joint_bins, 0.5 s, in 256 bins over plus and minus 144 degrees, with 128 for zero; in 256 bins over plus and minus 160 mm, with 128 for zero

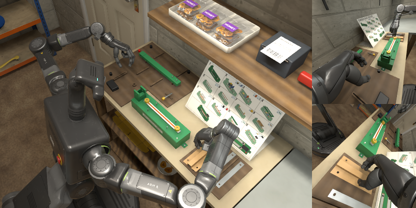R joints 107 55 -87 88 118 -86 -68, 511 -267 858, 4 -16 -99, -19 97 -16, 37, tips 15 21 125, 23 73 125, 6 73 126, -10 40 66, -21 39 60. L joints 102 93 -76 112 132 -60 -9, 418 310 948, -12 -51 -85, -85 49 -18, 35, tips 15 -22 124, 23 -72 125, 6 -72 125, -10 -40 66, -22 -39 59. Torso joints 151. Base. Camera -15 -746 2000, 32 55 -77, 86 -51 0

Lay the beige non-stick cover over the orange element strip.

126 128 128 128 128 129 127 98 128 128 128 128 128 128 128 128 128 128 128 128 128 128 128 128 128 128 128 128 128 128 93 128 128 128 128 128 128 128 128 128 128 128 128 128 128 128 128 128 128 128
